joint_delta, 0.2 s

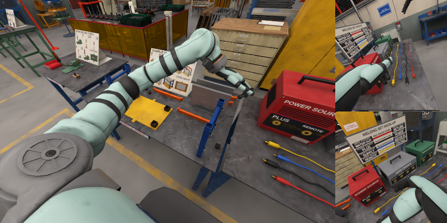R joints 68 137 -44 131 -77 52 -90, 381 -349 1264, 48 66 -57, 60 -73 -34, 81, tips 13 -10 103, 18 89 104, 3 90 105. L joints 71 42 -37 91 126 -91 30, 480 32 1110, -32 -24 -92, -48 88 -6, 0, tips 54 -80 67, 19 -68 88, 4 -71 93. Torso joints 278. Base. Head 32 43. Camera 109 42 1405, 55 38 -74, 52 -85 -5

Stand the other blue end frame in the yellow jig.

Rt500500500i500500500m500500500 L470493506443568436376500t500500500i500500499m500500500 B500500500
